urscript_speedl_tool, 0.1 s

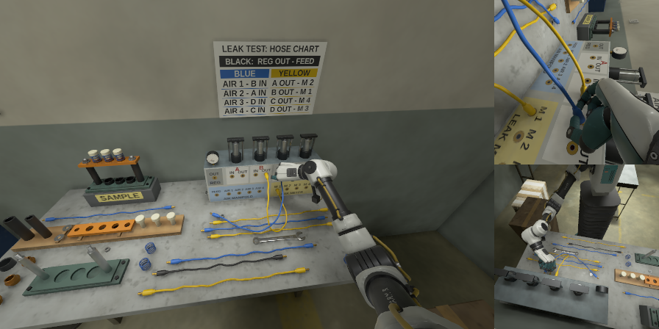R 153 508 647, -8 64 76, -100 -6 -6, 3, tips 19 34 105, 19 58 107, 7 45 62, -10 43 56, -23 42 51. Base. Head -22 33. Camera 1498, 0 56 83, 100 0 0

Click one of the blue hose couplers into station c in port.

speedl(in_tool([0.000, 0.000, 0.000, 0.00, 0.00, 0.00]), a=5)
rq_move(255)
set_thumb([0.000, 0.000, 0.000])
set_index([0.000, 0.000, 0.000])
set_middle([0.000, 0.000, 0.000])
set_ring([0.000, 0.000, 0.000])
set_little([0.000, 0.000, 0.000])
set_base([0.000, 0.000, 0.00])
set_head([0.00, 0.00])
